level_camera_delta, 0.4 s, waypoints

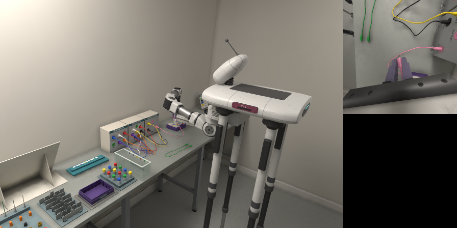R 67 774 1991, -7 98 -21, -95 0 31, 12. Base. Camera 966, 2 35 94, 100 -6 0

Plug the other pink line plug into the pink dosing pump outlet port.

R445500495494588504489 B500500500
